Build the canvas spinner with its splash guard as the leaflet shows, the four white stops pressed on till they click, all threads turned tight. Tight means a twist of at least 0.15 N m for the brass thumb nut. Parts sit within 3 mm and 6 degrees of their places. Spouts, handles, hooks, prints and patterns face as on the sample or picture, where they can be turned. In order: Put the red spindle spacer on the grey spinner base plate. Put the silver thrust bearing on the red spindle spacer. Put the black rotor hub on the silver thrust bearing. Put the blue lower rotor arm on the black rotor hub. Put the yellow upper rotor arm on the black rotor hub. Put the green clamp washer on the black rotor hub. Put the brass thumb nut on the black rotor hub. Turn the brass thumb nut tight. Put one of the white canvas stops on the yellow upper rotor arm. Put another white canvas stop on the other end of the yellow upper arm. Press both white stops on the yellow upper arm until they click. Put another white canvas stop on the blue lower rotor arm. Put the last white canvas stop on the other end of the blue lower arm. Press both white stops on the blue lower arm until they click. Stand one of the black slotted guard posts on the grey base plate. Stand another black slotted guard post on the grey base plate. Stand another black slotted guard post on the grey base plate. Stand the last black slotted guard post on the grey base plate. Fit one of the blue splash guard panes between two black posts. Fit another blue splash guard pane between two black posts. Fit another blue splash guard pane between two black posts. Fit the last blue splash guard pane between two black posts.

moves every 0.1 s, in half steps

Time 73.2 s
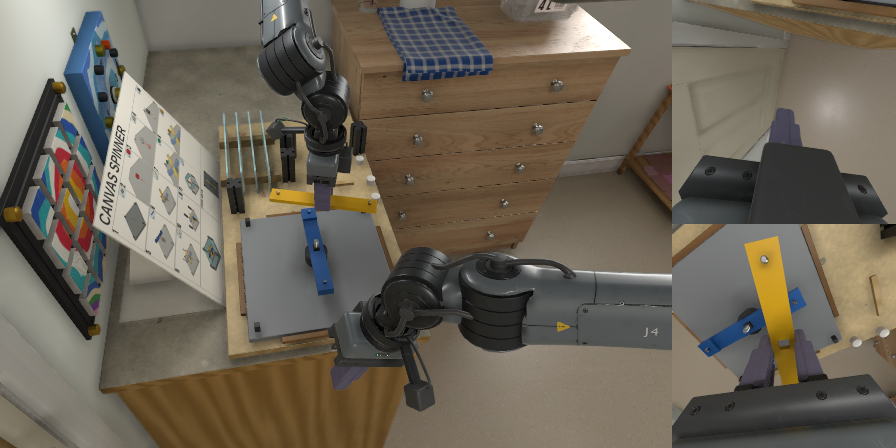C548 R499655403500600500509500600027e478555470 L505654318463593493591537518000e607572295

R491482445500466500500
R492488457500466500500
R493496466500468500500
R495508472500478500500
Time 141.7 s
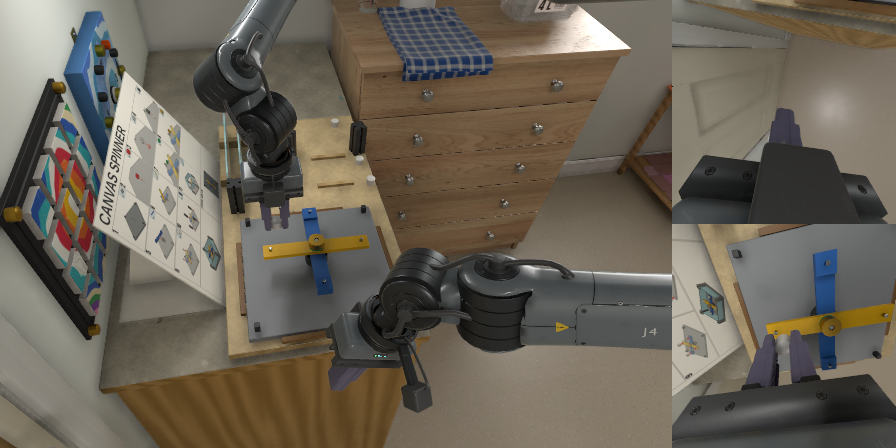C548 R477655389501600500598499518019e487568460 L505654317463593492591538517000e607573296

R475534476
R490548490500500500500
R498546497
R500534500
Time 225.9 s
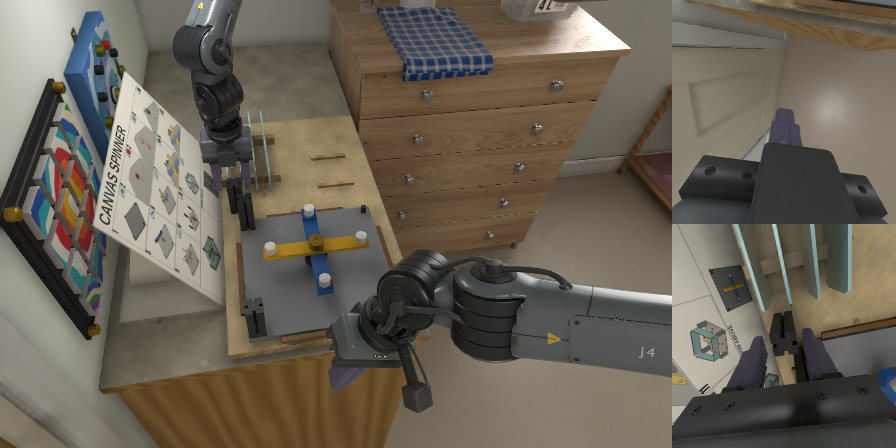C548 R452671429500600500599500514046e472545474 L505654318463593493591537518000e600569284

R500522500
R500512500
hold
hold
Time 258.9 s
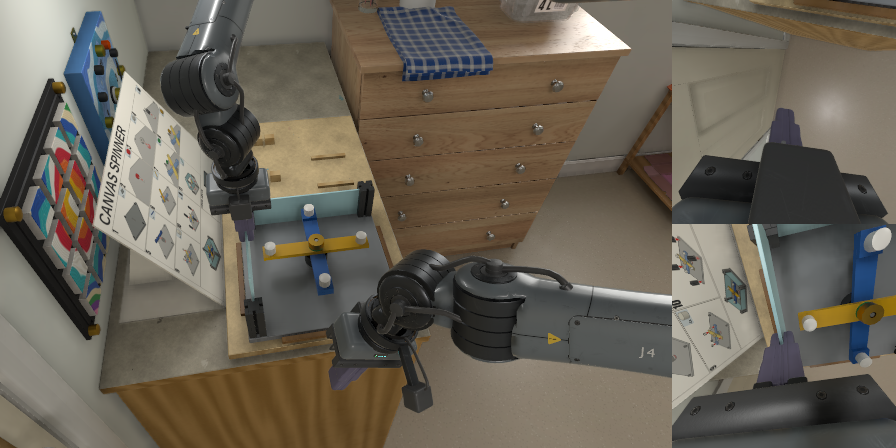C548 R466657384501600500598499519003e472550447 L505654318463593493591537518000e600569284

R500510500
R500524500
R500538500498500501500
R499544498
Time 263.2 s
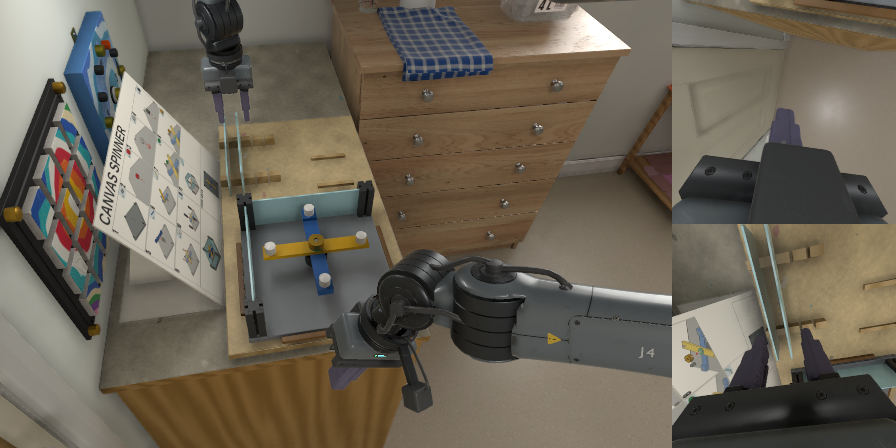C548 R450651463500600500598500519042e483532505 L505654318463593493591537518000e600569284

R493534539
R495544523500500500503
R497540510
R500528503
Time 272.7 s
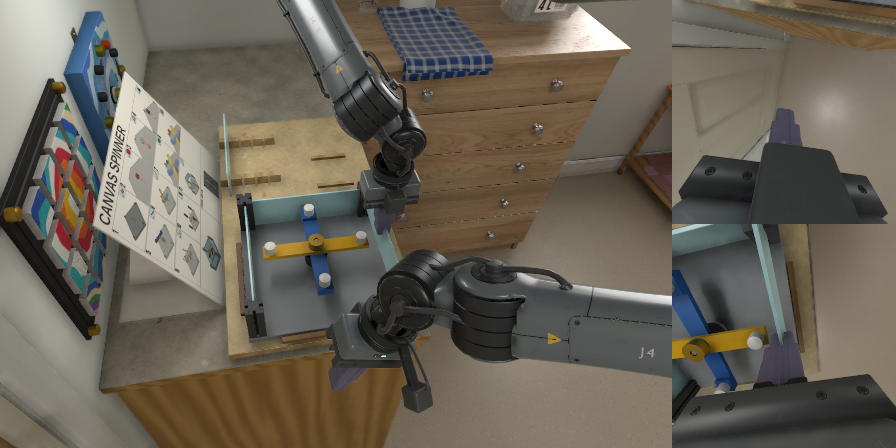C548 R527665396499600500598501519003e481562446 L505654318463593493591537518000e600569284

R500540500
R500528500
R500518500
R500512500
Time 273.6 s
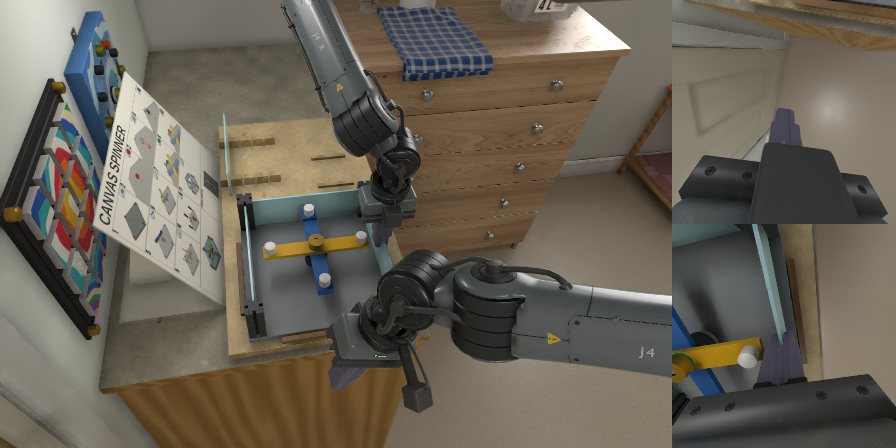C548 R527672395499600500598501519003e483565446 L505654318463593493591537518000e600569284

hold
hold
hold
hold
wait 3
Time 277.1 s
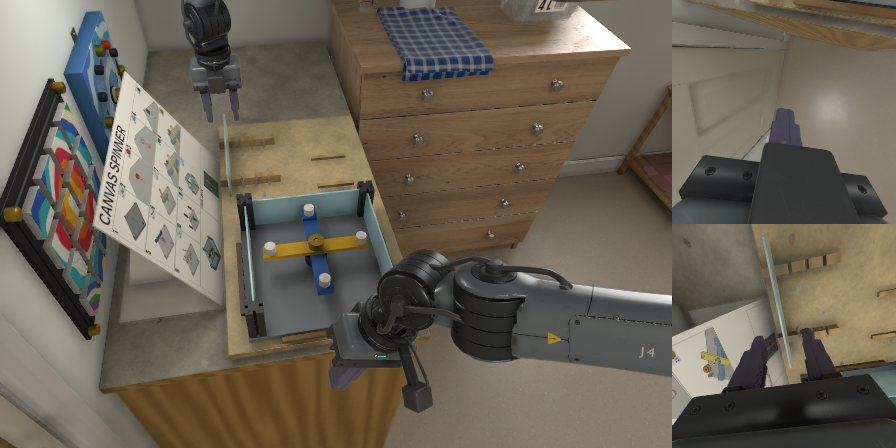C548 R443653465500600500598500519044e477528499 L505654318463593493591537518000e600569284

R491542509
R497530502
R500516500
hold
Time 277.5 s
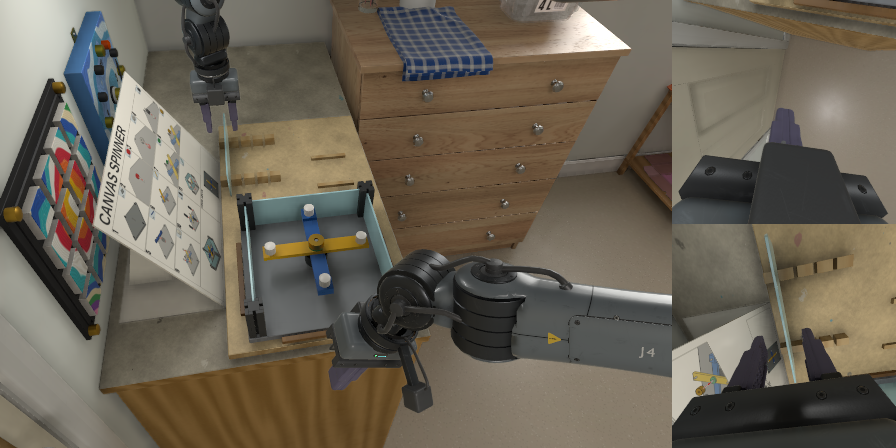C548 R441661466500600500598500519044e477533496 L505654318463593493591537518000e600569284

R500500500
hold
R500500500500500500480
R500506500
R501512502499502498500
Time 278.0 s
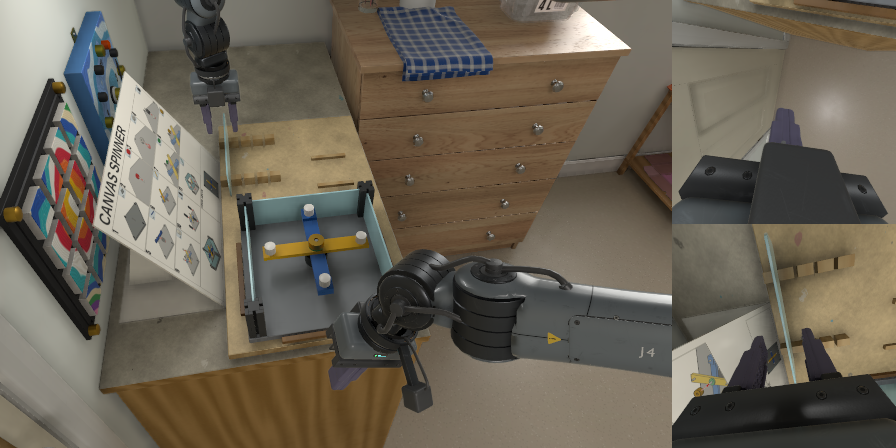C548 R441662466499600500598500519044e477533496 L505654318463593493591537518000e600569284

hold
R500502500
hold
R500502500
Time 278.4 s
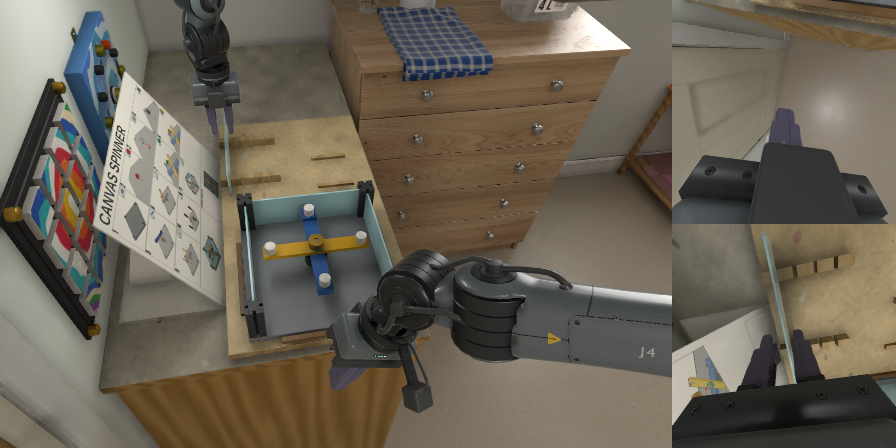C548 R441663466500600500598500518024e477534495 L505654318463593493591537518000e600569284

R500510500
R500518500
R500528500
R500534500
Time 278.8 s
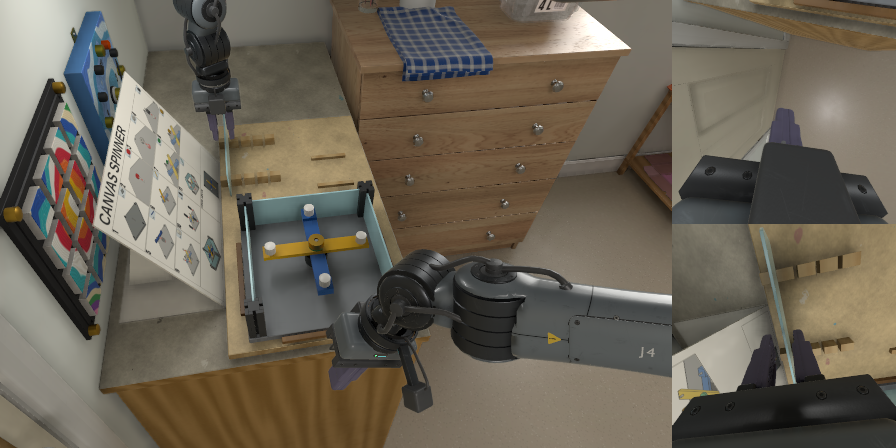C548 R441668466500600500598500518024e477537493 L505654318463593493591537518000e600569284

R500538500
R500536500
R500530500
R500522500
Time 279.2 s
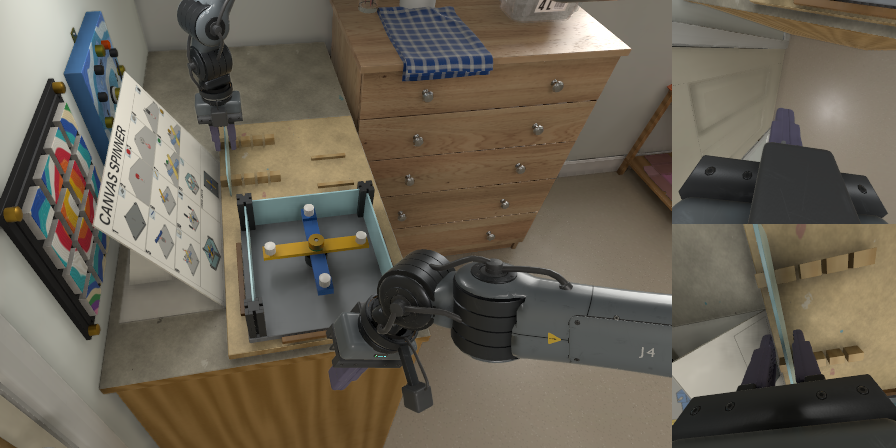C548 R441675466500600500598500518024e477543489 L505654318463593493591537518000e600569284

hold
hold
R498500501500500500476
hold
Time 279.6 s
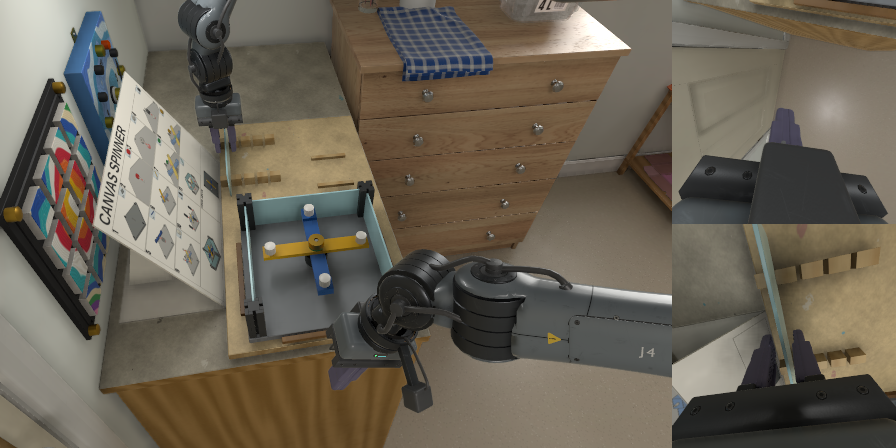C548 R441676466500600500598500518024e477544488 L505654318463593493591537518000e600569284

hold
hold
hold
hold
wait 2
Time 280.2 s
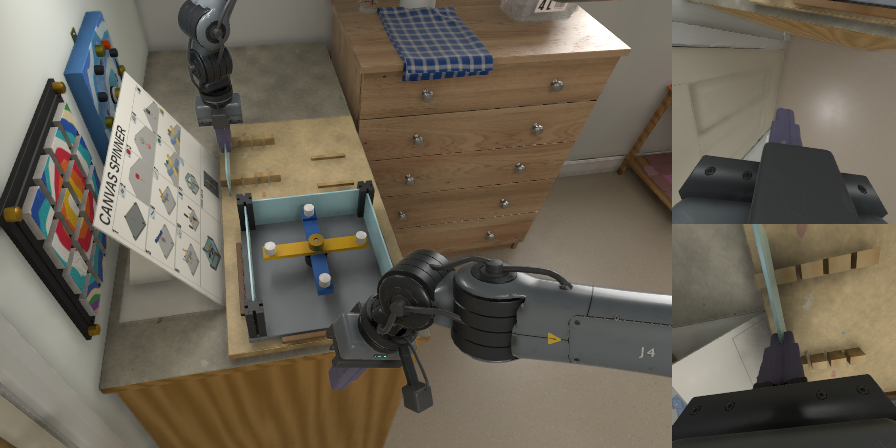C548 R441676466500600500598500518003e477544488 L505654318463593493591537518000e600569284

R500486500
R500472500
R499452498e494460526
R502438496
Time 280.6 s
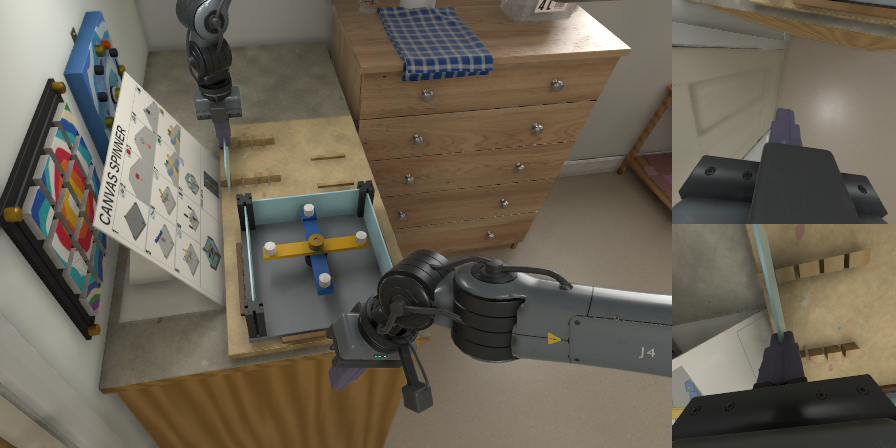C548 R441670466500600500598500518003e477539491 L505654318463593493591537518000e600569284

R506432488
R512438479500498500500
R517452468500494500500
R519468465500488500500
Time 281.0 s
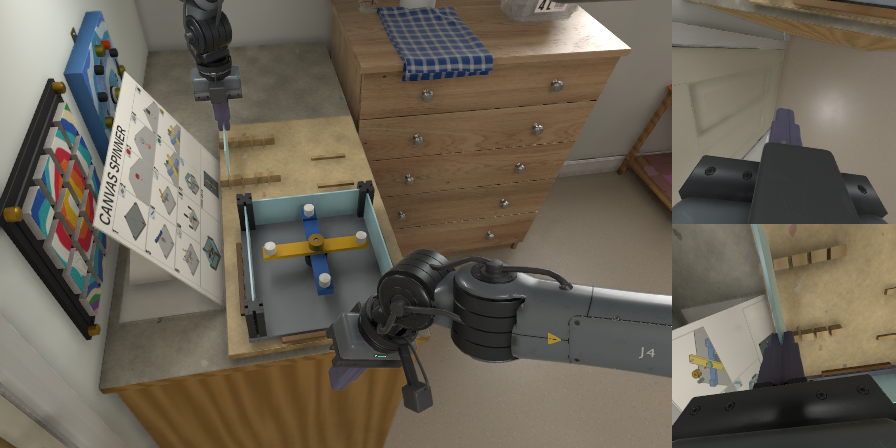C548 R444657462500600500598500520003e477530498 L505654318463593493591537518000e600569284

R523478459500478500500
R528484453500470497500
R537486435499466498500e480490475
R543486418500464500500
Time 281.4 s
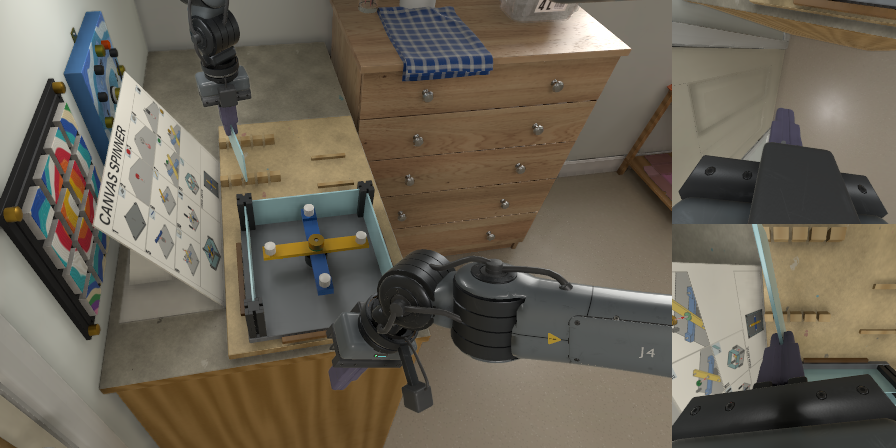C548 R449653453500600500593500537003e474528495 L505654318463593493591537518000e600569284

R548484412500464500500
R548484412500464500500
R548484412500464500500
R548484412499464498500e475502440
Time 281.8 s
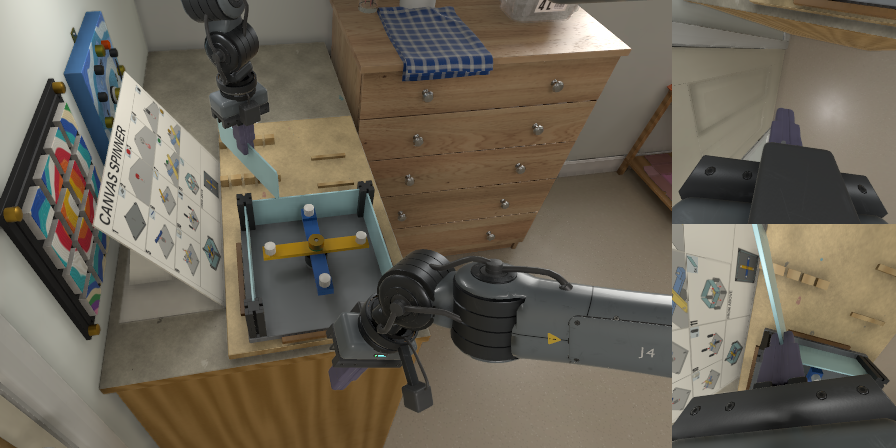C548 R461649431500600500577500564003e469529485 L505654318463593493591537518000e600569284

R549486414499464498500
R549484414500462500500
R550484411500462500500
R548484412500464500500
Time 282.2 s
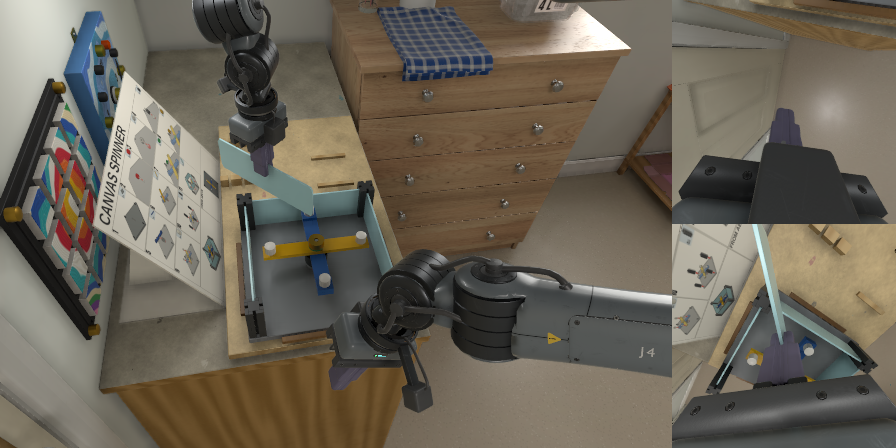C548 R472645412500600500555500583003e465530470 L505654318463593493591537518000e600569284

R549486414500464500500e487504412
R548484412500464500500e490500406
R548484412500464500500e496500407
R548484412500464500500
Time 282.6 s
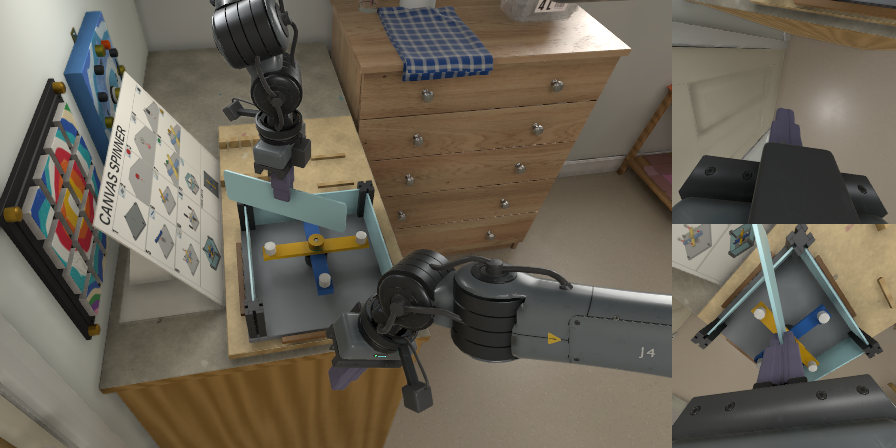C548 R482642395500600500533500594003e463530450 L505654318463593493591537518000e600569284

R548484412500464500500
R549484414500464500500
R549484417500466500500
R545486422500466500500
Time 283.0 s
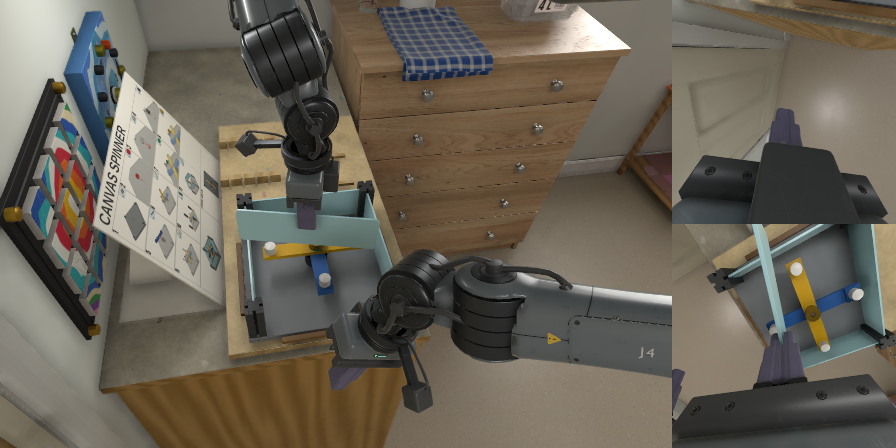C548 R494639373500600500503500600003e466531430 L505654318463593493591537518000e600569284

R534490437500466500500
R524498454500470500500
R517510466500482500500
R517524468
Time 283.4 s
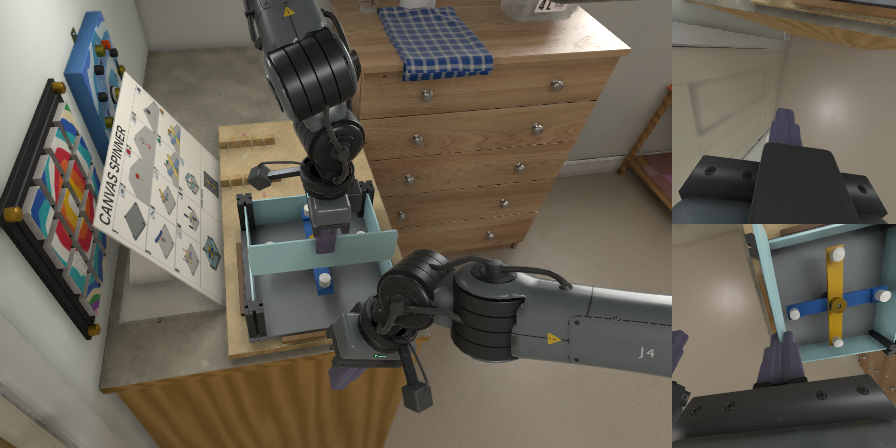C548 R500638363500600501483499598003e471531418 L505654318463593493591537518000e600569284

R512540479e522540487
R507548490e520546501
R503544498
R499532498
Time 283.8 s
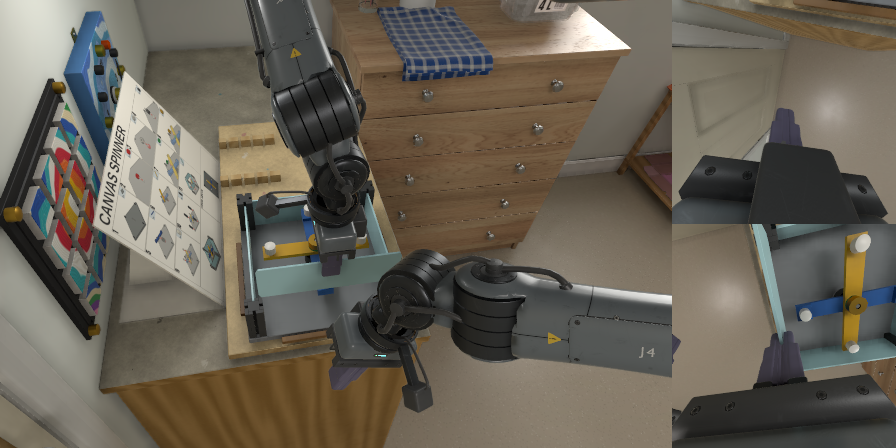C548 R502648359500600501482499598003e475540415 L505654318463593493591537518000e600569284

R500518500
hold
hold
hold
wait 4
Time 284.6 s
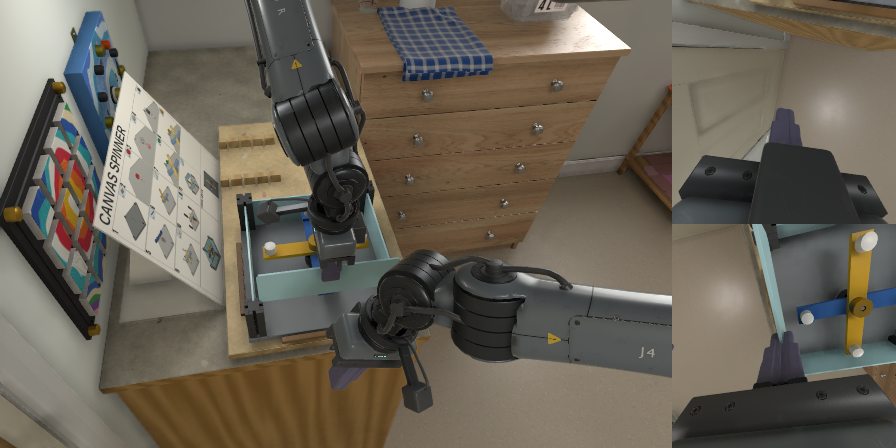C548 R502650359500600500482500598003e476541415 L505654318463593493591537518000e600569284

R499502498
R499504498497500500500
R500506500e500510510
R500508500e504516509
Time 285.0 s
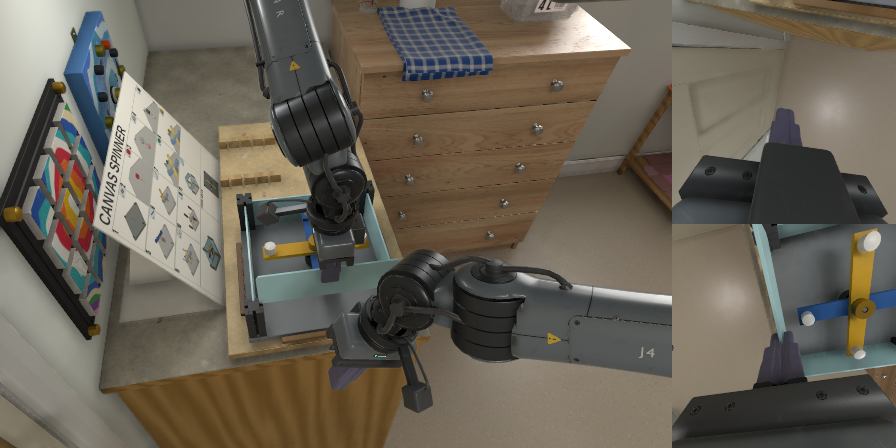C548 R502651359500600499482501598003e476542416 L505654318463593493591537518000e600569284

R500508500e506518505
R498508501e506516505
R498510501
R500510500
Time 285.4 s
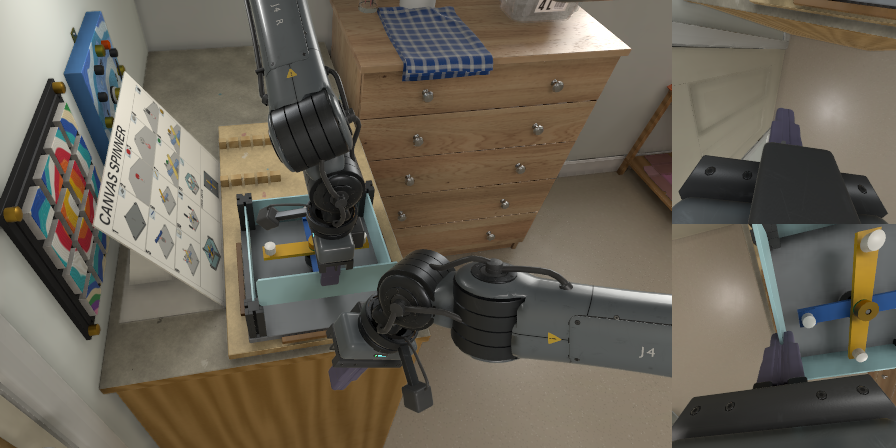C548 R502653359500600499482501598003e477545418 L505654318463593493591537518000e600569284

R502510499
R502510499
R500510500
R500510500500500500500
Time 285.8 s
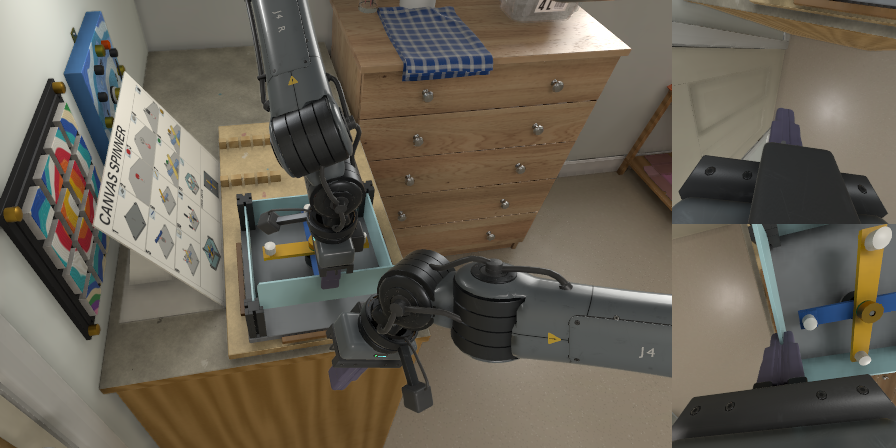C548 R502656359500600499482501598003e478546417 L505654318463593493591537518000e600569284

R500508500
R500504500
hold
hold
R499512498
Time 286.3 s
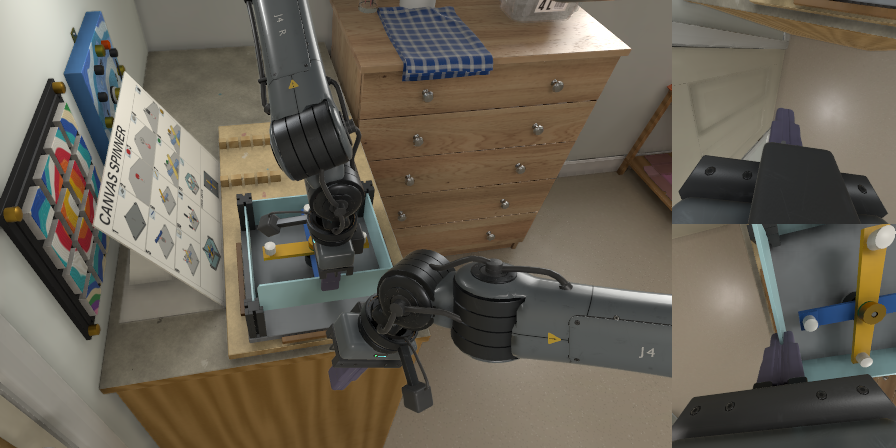C548 R502657359500600499481501598003e479547417 L505654318463593493591537518000e600569284

R499526498e513522501
R502538499e521536505
R500544500e523534501
R500544500e524528495
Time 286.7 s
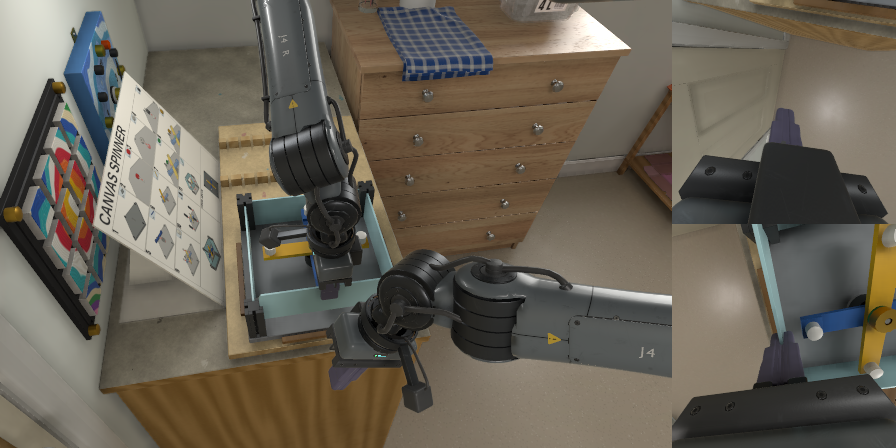C548 R502665359500600500481500598003e483553417 L505654318463593493591537518000e600569284

R500540500e523528498
R502530499e520526501
R500518500501500502500e514520502
R500512500
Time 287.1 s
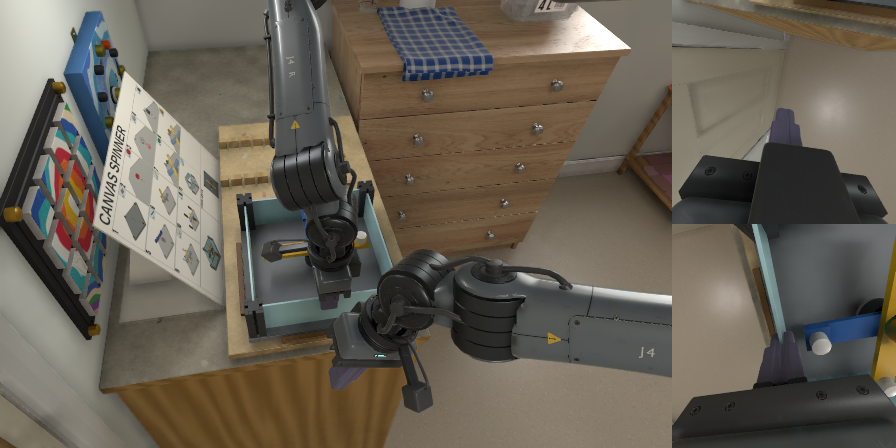C548 R502671359500600500481500598003e487558417 L505654318463593493591537518000e600569284

R500510500
R500506500
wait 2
R500502500
R500500500498500501513
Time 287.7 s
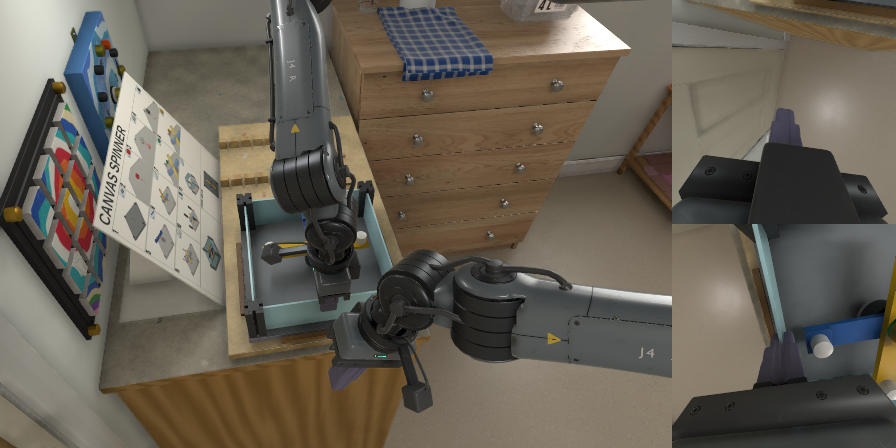C548 R502672359500600501481500598003e488559417 L505654318463593493591537518000e600569284

hold
hold
hold
hold
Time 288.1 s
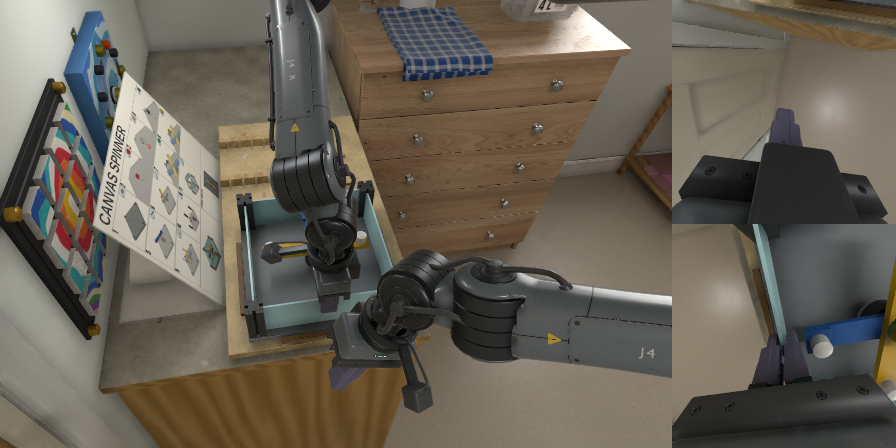C548 R502672359500600500481500598016e487559417 L505654318463593493591537518000e600569284

hold
hold
hold
hold
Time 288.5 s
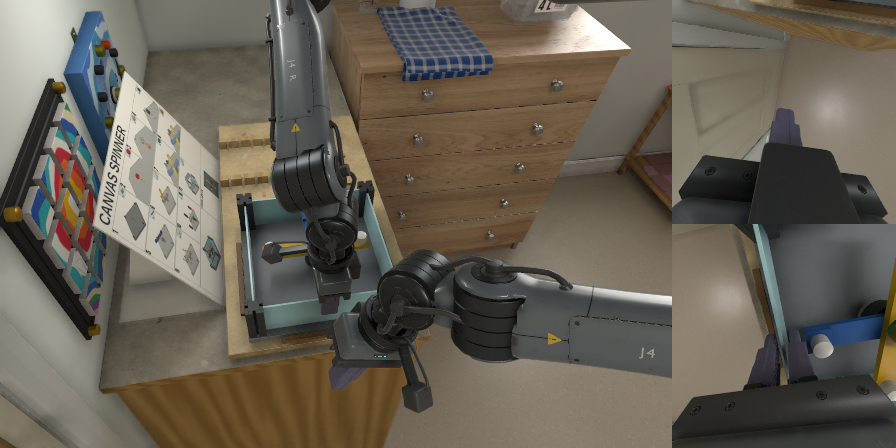C548 R502672359500600500481500598016e487559417 L505654318463593493591537518000e600569284

R500488500 L500500500500500500540
R500474500 L500500500500500500540
R498456501 L500500500500500500540
R500442500500500500513 L500500500500500500540
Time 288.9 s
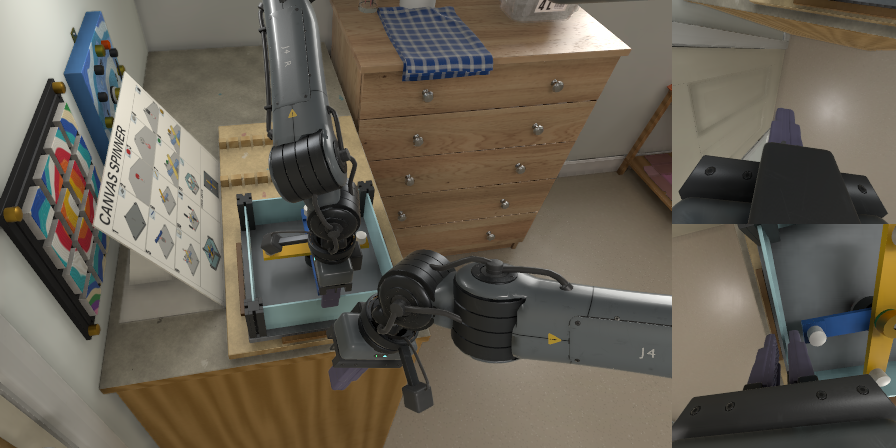C548 R502665359499600500481500598016e485556419 L505654318463593493591537518006e600569284

R500432500 L500500500500500500540
R500426503502500499527 L500500500500500500540
R501430519 L500500500500500500533
R505438538500500500534
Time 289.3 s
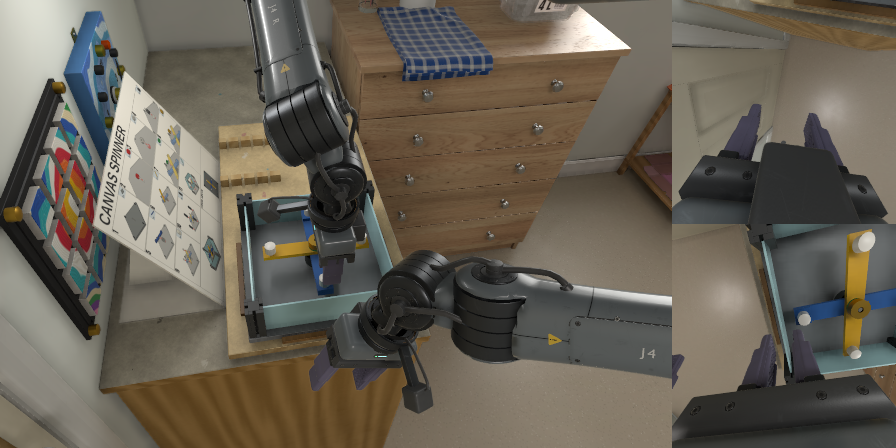C548 R502649361500600500481500598031e478550423 L505654317463593493591537518060e600569284

R508456567
R511474588502500499518
R513482598502500499500e474486577
R515484597500500500507
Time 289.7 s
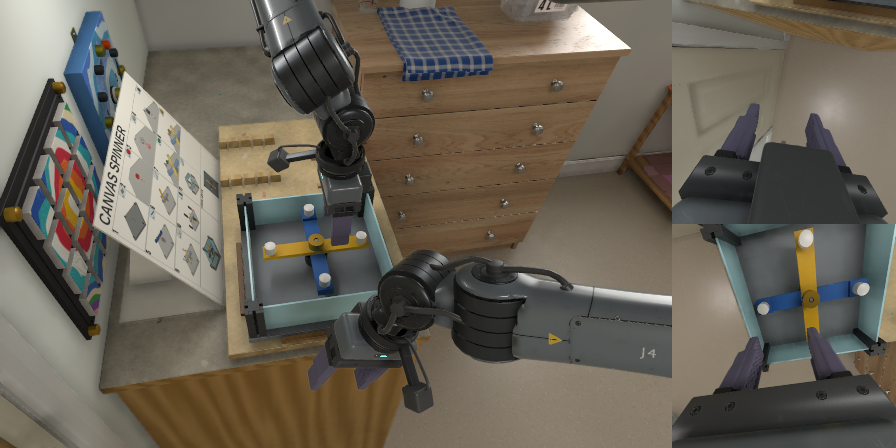C548 R505643381499600500481500598062e471547438 L505654318463593494591537518060e600569284

R514484596
R514484596502500499505
R511484588
R510486576
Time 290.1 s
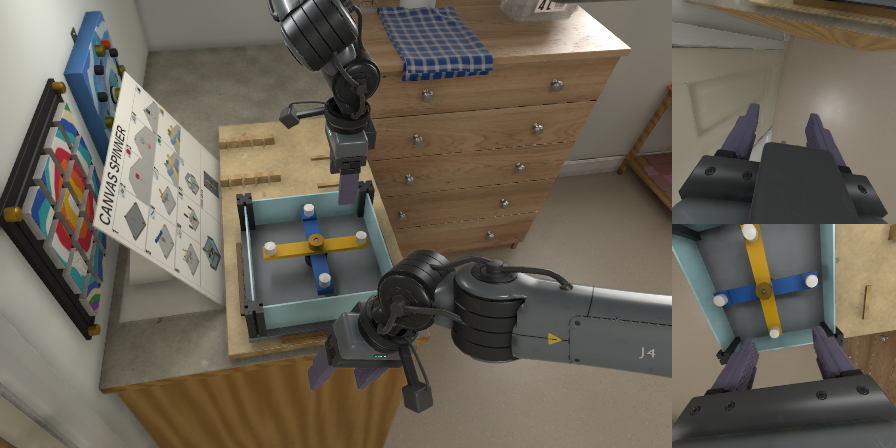C548 R507639401500600500481500598068e468544456 L505654318463593494591537518060e600569284

R508490556
R504494534
R502498513
R501500504500500500503
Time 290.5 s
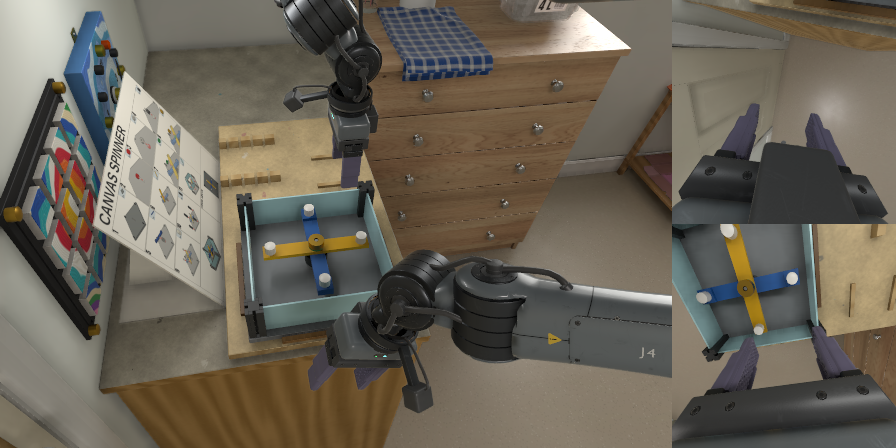C548 R508638407500600500481500598068e469542464 L505654318463593493591537518060e600569284

hold
hold
hold
hold
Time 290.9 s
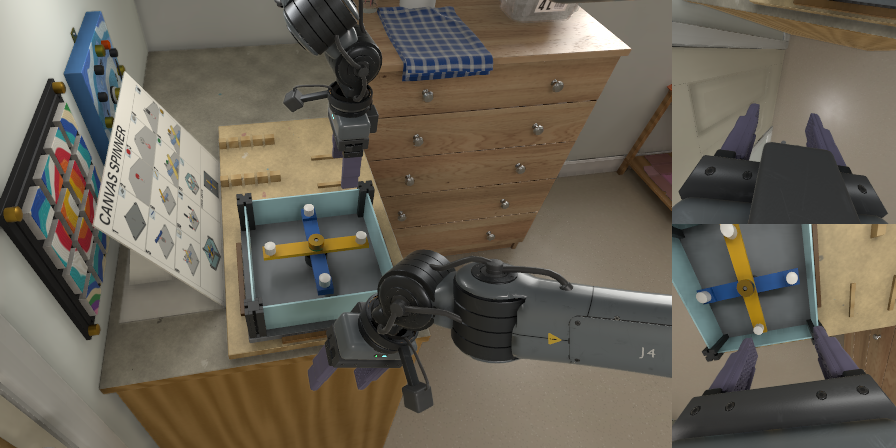C548 R508638407500600500481500598071e469542464 L505654318463593493591537518060e600569284

hold
hold
hold
hold
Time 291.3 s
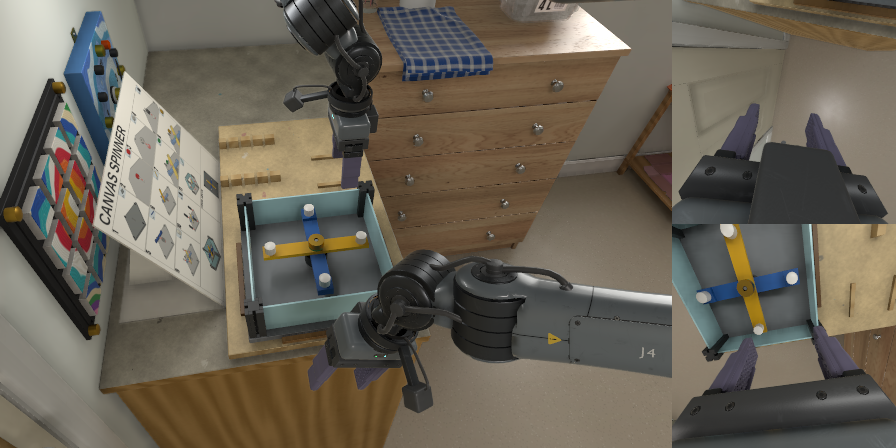C548 R508638407500600500481500598071e469542464 L505654318463593493591537518060e600569284

hold
